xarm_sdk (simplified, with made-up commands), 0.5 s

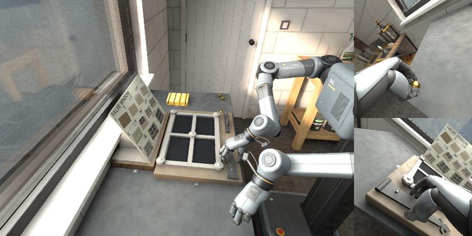R 550 168 17, 2 5 -100, 100 3 2, 43, tips 16 17 124, 26 76 125, 6 77 125, -13 40 66. L 552 458 56, 0 0 -100, -64 -77 0, 18, tips 16 -28 124, 25 -63 125, 6 -62 125, -14 -43 56. Base. Camera 704 862 718, 12 -81 -57, -99 -13 -1
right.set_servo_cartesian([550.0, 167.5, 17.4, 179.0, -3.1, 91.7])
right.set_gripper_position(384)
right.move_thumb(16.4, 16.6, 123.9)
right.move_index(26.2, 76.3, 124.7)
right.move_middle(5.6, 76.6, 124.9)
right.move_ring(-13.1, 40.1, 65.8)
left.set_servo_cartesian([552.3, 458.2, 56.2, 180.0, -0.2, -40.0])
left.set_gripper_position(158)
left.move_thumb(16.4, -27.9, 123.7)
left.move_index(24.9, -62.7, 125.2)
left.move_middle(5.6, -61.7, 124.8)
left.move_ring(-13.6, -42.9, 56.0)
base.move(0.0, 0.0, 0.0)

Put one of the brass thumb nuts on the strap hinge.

right.set_servo_cartesian([551.4, 124.4, 58.4, 178.6, -2.8, 91.6])
right.set_gripper_position(383)
right.move_thumb(16.6, 16.5, 123.1)
right.move_index(25.9, 76.9, 125.1)
right.move_middle(5.6, 76.5, 125.0)
right.move_ring(-13.1, 40.1, 66.8)
left.set_servo_cartesian([552.2, 458.2, 56.3, 180.0, -0.2, -40.0])
left.set_gripper_position(26)
left.move_thumb(19.4, -37.9, 121.7)
left.move_index(24.9, -55.7, 123.1)
left.move_middle(5.6, -59.6, 124.0)
left.move_ring(-13.4, -42.4, 56.3)
